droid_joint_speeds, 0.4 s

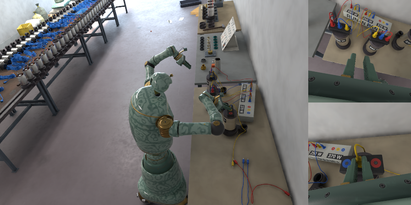R joints 103 29 -86 117 82 -123 134, 587 -114 247, 79 -16 -59, -19 -98 1, 12. L joints 133 83 -79 121 134 -103 55, 455 346 387, 60 -22 -77, -34 -94 1, 20. Torso joints 246. Base. Camera -46 -1356 1428, 7 79 -61, 96 -21 -17

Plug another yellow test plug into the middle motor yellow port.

[0.01, -0.01, -0.01, -0.01, 0.01, -0.01, 0.00, 0.76, 0.00, 0.00, 0.00, 0.00, 0.00, 0.00, 0.00, 0.82, 0.000, 0.000, 0.000, 0.000]
